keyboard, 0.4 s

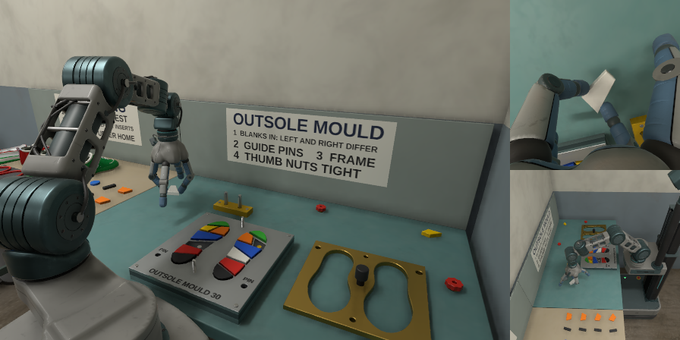R -256 384 887, 0 100 1, 100 0 -1, 29, tips 0 -24 157, 105 0 152, 0 24 157, -105 0 152. Base. Camera 450, 0 34 94, 100 0 0

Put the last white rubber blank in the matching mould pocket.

> d70 f1 s69 q17 x15 thumb 0 2 -1 index -4 0 2 middle 0 -3 -1 ring 4 0 2
